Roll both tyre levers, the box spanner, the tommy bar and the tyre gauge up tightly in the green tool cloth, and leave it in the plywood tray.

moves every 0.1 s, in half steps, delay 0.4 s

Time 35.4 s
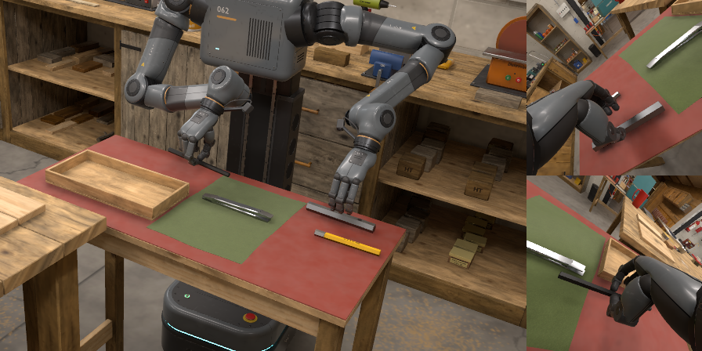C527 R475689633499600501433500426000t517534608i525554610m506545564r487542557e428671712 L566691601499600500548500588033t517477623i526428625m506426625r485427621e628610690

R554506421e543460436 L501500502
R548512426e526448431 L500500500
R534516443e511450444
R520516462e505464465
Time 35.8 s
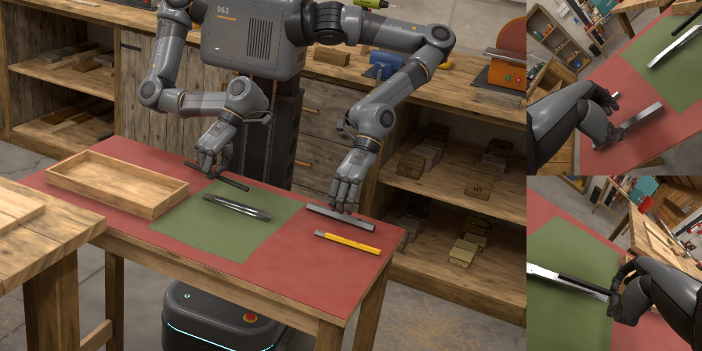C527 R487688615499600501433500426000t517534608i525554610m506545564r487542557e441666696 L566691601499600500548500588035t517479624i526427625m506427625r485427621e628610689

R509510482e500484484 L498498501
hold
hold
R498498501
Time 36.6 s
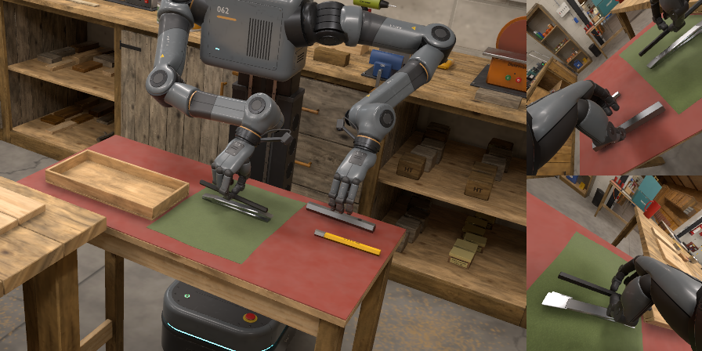C527 R498692600500600500433500426000t517534608i525554610m506545564r487542557e448654680 L566691601499600500548500588035t517479624i526427625m506427625r485427621e628610689

R511518525e488502502 L504538505
R511520522500498500500e496508508 L503536503500498500500
R506522513500498500500e499508508 L501532502
R503518503 L500524500
L500512500
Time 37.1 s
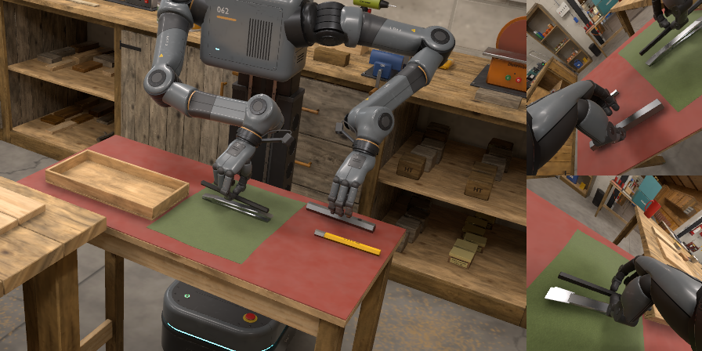C527 R499694602500600500434500425000t517534608i525554610m506545564r487542557e446654679 L566694601500600500548500588035t517479624i526427625m506427625r485427621e628612690

R500504500
hold
hold
hold
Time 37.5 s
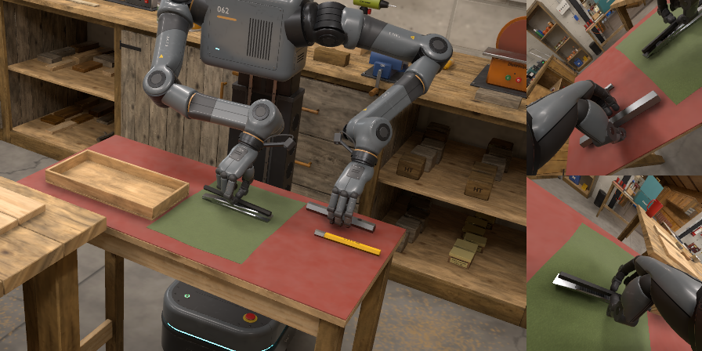C527 R500698605500600500435500424000t517534608i525554610m506545564r487542557e446655681 L567700602500600500547500588036t517479624i526427625m506427625r485427621e627617689

hold
Rt501504498i500496497 L501506502t500495500i500505500m500505500r500505500
Rt501500500i500499500 L501504502
Rt500499500i500501500 Lt500494500m500505500r500505500
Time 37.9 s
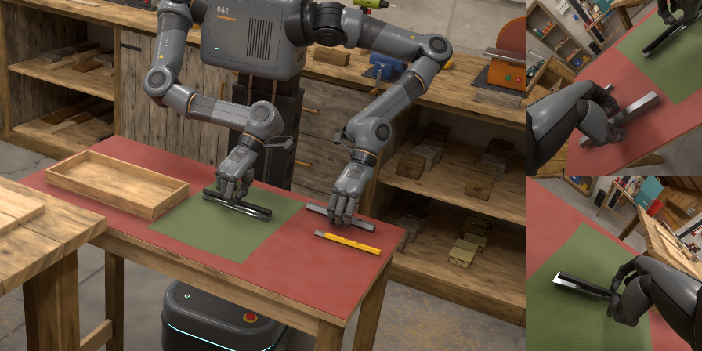C527 R500699605500600500435500424000t517534608i525554610m506545564r487542557e446655681 L567700602500600500547500588036t517479624i526427625m506427625r485427621e627617689

Rt500498500i500502500 Lt500494500i500505500m500505500r500505500
Rt500497500i500503500 L502504499t501494500m500505500r500505500
Rt500497500i500504500m500500501 Lt501493500i500505500m500505500r500505500
Rt500493500i501510500m500499505r500499504 Lt501493499i500505500m500505500r500505500
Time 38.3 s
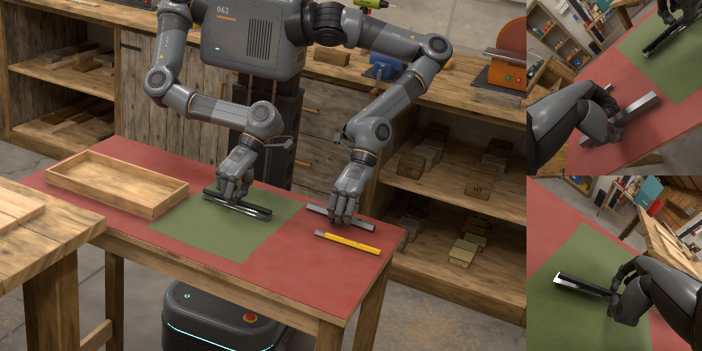C527 R500699605500600500435500424000t517534608i525554610m506545564r487542557e446655681 L567700602501600500547499588031t516478624i526431625m506430625r485430621e627617689

Rt500495500i501508499m500500506r500499505 Lt500492499i500505500m500505500r500505500
Rt500498500m500500506r500499505 Lt500496499i500501500m500501500r500501500
Rm500500506r500499505 Lt501490498i500502499m500501499r500502499
Rr500499505 Lt501485496i500504498m500502498r500502499
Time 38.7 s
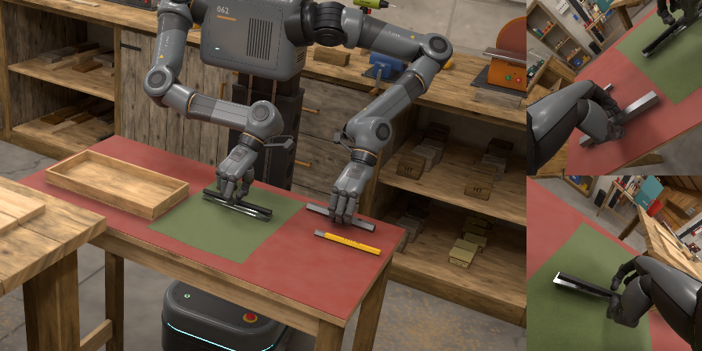C527 R500699605500600500435500424004t517531608i525557610m506545565r487542557e446655681 L567700602500600500547500588023t516476624i525436625m506436625r486436621e627617689

Lt502482496i499507498m500504498
hold
Lt501484496
hold
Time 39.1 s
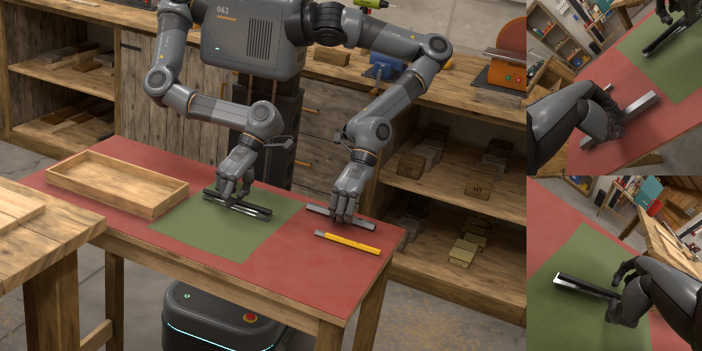C527 R500699605500600500435500424011t517527608i526565609m506544572r487541563e446655681 L567700602500600500547500588021t517475624i525438625m506437625r486438621e627617689

hold
R497480500 L499482498
R490458503500498500500 L494458499
R466446513500482500500 L480432498
R440446524500464500500 L461420496
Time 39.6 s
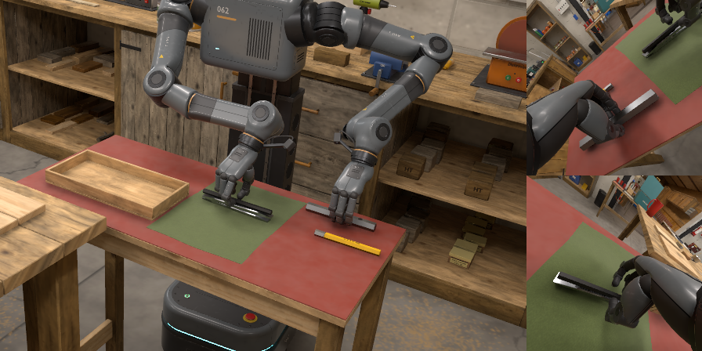C527 R500699605500600500435500424011t517527608i526565609m506544574r487540567e446655681 L567700602500600500547500588019t517474624i525438625m506438625r486438621e627617689

R420460533502448499500e377492537 L433440491e497482456
R410476533502440499500e366484552 L409472485
R410484533501438502500e372476565 L402490480500502500500
R415486532501440502500e384468573 L405496480e476522416
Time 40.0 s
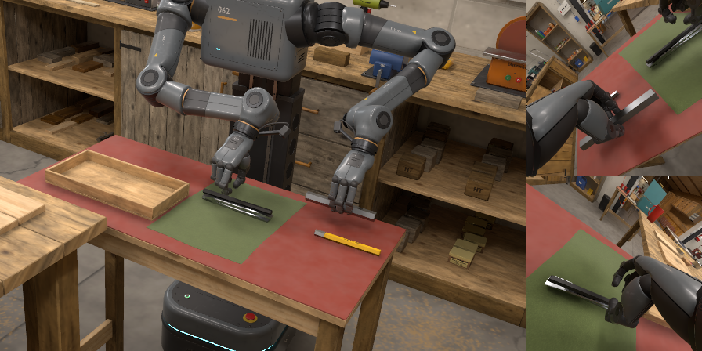C527 R497691606500600500439500421011t517527608i526565609m506544574r487540567e441655681 L565692601500600500547500588019t517473624i525438625m506437625r486438621e628613690

R416482534503440500500 L409498482e469570432
R411482537503438500500 L405498483498500501500e460598440
R409482537502436499500 L398494481e446596435
R412484535502438499500 L394494479e435582432
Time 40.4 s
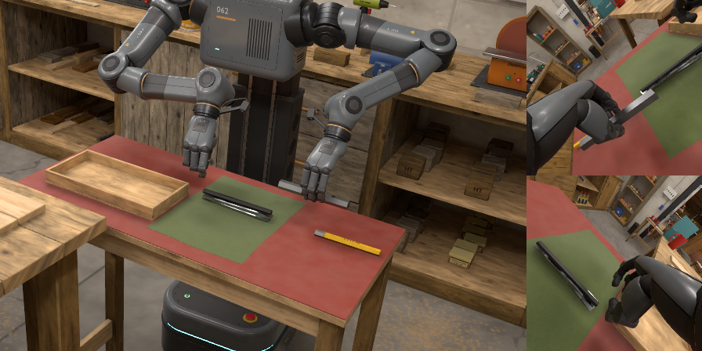C527 R477684614500600500483499401011t517527608i526565609m506544574r487540567e414652693 L545684598501600500548500588019t517473624i525438625m506437625r486438621e626611676

R424486527502450499500 L391496479498502501500
R446490519502464499500 L395498481
R471494509502480499500 L404510481
R490498503 L412528482
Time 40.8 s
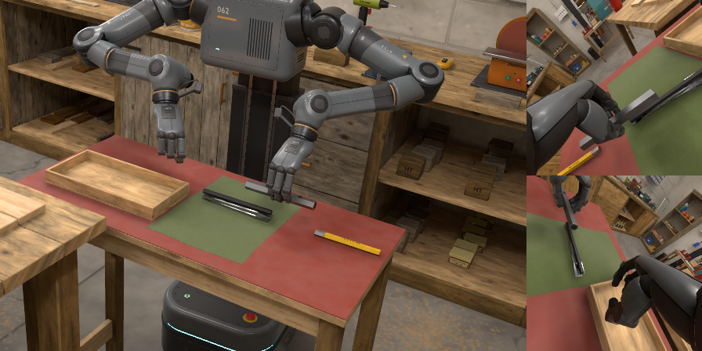C527 R458680622499600500530500405011t517527608i526565609m506544574r487540567e392640710 L524684594501600500548500588019t517473624i525438625m506437625r486438621e617628661

R500500500 L434536487
R502500499500500500500 L460534492
L481522495
hold
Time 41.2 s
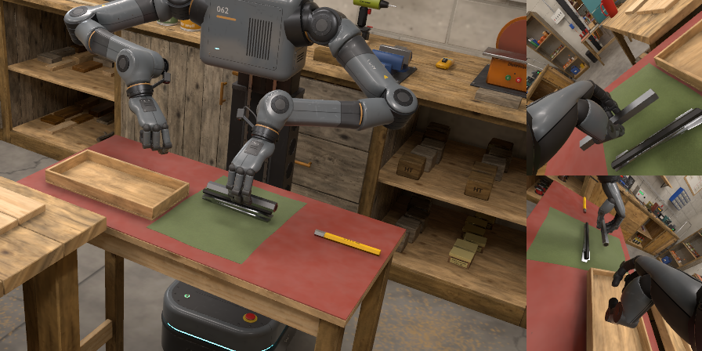C527 R448678626500600500551500414011t517527608i526565609m506544574r487540567e384628720 L501686590501600500548500587019t517473624i525437625m506437625r486438621e599643648

hold
L501498502
R498500501 L498498501
hold
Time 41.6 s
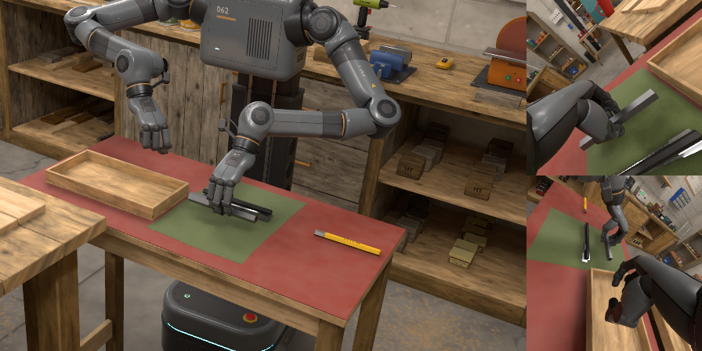C527 R448678626500600500551500414011t517527608i526565609m506544574r487540567e384628720 L493693588501600499548500587019t517473624i525437625m506437625r486438621e589649644

L500498503501502502500
L505504509
L510512518500504500500
L514520523500504500500
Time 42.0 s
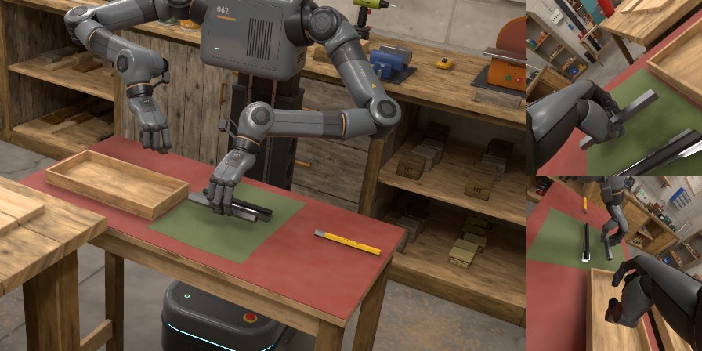C527 R448678626500600500551500414011t517527608i526565609m506544574r487540567e384628720 L493693588500600499548501587019t517473624i525437625m506437625r486438621e589649644

L512524521
L506522513501502502500i499508497
L501518504
L498512501
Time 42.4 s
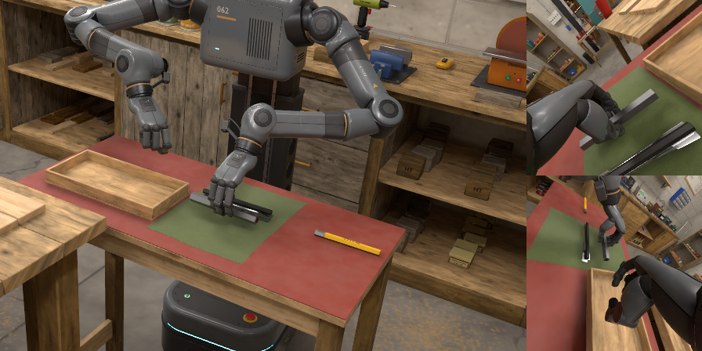C527 R448678626500600500551500414011t517527608i526565609m506544574r487540567e384628720 L494695591500600500551500586019t517473624i525437625m506437625r486438621e591649646

hold
hold
hold
hold
